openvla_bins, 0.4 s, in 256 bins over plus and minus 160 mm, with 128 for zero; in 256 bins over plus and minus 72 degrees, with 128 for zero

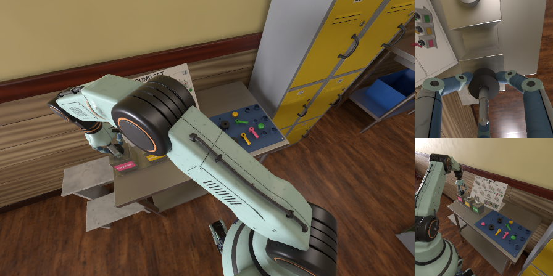R -376 45 650, 0 54 84, -31 80 -52, 43, tips 0 -29 146, 26 15 146, -26 15 146. Base. Head -21 57. Camera 703, 0 -55 -84

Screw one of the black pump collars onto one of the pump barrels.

128 128 128 128 174 199 50 128 128 128 128 128 128 128 128 128 128 128 128 128 128
